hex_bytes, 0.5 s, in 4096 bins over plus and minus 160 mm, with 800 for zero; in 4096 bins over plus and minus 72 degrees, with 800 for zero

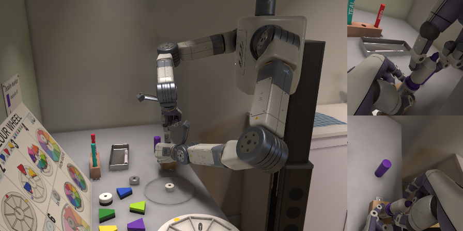R -27 422 1113, -1 100 0, 13 0 99, 19, tips 15 23 125, 15 71 125, 6 43 74, -10 40 66, -22 39 59. L -26 492 1108, 13 44 89, 99 0 -14, 12, tips 15 -30 123, 15 -68 125, 7 -45 63, -11 -43 56, -22 -42 51. Camera 568, 0 30 95, 100 0 0

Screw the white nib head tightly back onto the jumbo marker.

800800800800800800CDC800800800800800800800800800800800800800800800800800800800800800FFF800800800800800800800800800800800800800800800
